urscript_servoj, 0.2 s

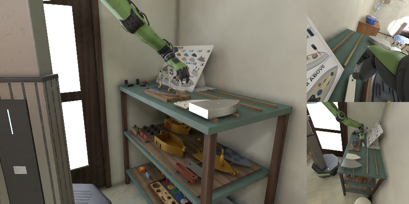R joints 15 40 45 -80 138, 326 -649 874, 14 -27 -95, -86 -51 2, 16, tips 15 27 124, 15 70 125, 7 45 65, -10 42 58. Torso joints 873. Base. Camera -799 -509 1050, 97 3 -26, 3 -100 -1
servoj([0.2540, 0.6986, 0.7865, -1.4034, 2.4027])
rq_move(214)
set_thumb([0.015, 0.027, 0.124])
set_index([0.015, 0.070, 0.125])
set_middle([0.007, 0.045, 0.065])
set_ring([-0.010, 0.042, 0.058])
set_torso([0.873])
set_base([0.000, 0.000, 0.0000])

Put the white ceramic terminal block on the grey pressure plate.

servoj([0.1870, 0.7078, 0.9281, -1.4906, 2.4337])
rq_move(254)
set_thumb([0.016, 0.033, 0.123])
set_index([0.016, 0.064, 0.124])
set_ring([-0.010, 0.041, 0.058])
set_base([0.000, 0.000, -0.0006])
